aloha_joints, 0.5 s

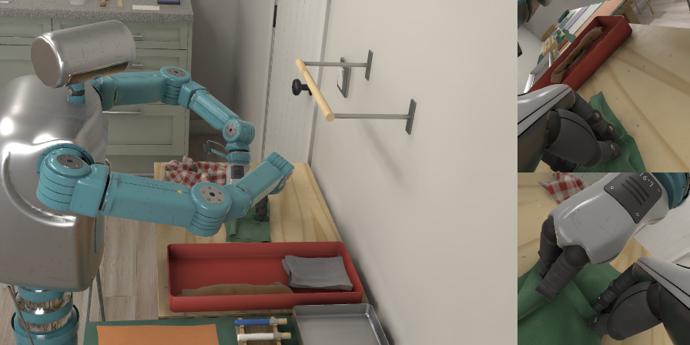R joints 86 3 -78 56 95 -60 -41, 570 81 16, 0 0 -100, 5 100 0, 0, tips 14 37 125, 20 52 125, 4 50 125. L joints 94 39 -95 96 108 -52 -46, 493 84 17, 1 0 -100, 6 100 0, 0, tips 15 -35 125, 24 -48 125, 5 -51 126. Torso joints 217. Base. Camera 238 -1571 1019, 17 87 -46, 99 -15 8
[1.643, 0.676, -1.651, 1.681, 1.889, -0.909, -0.796, 0.00, 0.015, -0.035, 0.125, 0.024, -0.048, 0.125, 0.005, -0.051, 0.126, 1.508, 0.049, -1.368, 0.983, 1.652, -1.054, -0.719, 0.00, 0.014, 0.037, 0.125, 0.020, 0.052, 0.125, 0.004, 0.050, 0.125, 0.217, 0.000, 0.000, 0.000]

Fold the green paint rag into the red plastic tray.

[1.658, 0.684, -1.641, 1.697, 1.895, -0.929, -0.779, 0.00, 0.018, -0.060, 0.116, 0.019, -0.035, 0.119, 0.005, -0.043, 0.121, 1.523, 0.053, -1.360, 0.996, 1.652, -1.070, -0.704, 0.00, 0.018, 0.058, 0.116, 0.020, 0.039, 0.119, 0.005, 0.043, 0.122, 0.217, 0.000, 0.000, 0.000]
